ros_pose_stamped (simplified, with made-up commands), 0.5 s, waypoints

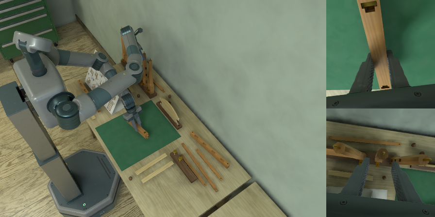R 716 178 1115, 34 0 -94, -1 -100 0, 47. L 475 -149 816, 6 -31 -95, 98 19 0, 26. Base. Camera 5 -1095 2448, 35 49 -80, 83 -56 2
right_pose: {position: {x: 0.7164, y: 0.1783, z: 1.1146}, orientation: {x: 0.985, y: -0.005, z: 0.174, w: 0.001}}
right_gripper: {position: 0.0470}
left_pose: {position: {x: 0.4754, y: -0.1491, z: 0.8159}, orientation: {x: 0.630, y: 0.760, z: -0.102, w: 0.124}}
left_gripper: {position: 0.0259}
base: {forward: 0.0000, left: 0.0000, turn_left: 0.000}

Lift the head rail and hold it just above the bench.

right_pose: {position: {x: 0.7380, y: 0.1787, z: 1.0557}, orientation: {x: 0.984, y: -0.004, z: 0.175, w: 0.001}}
left_pose: {position: {x: 0.5036, y: -0.0847, z: 0.8350}, orientation: {x: 0.783, y: 0.602, z: -0.125, w: 0.100}}
left_gripper: {position: 0.0009}
base: {forward: -0.0001, left: 0.0002, turn_left: 0.000}
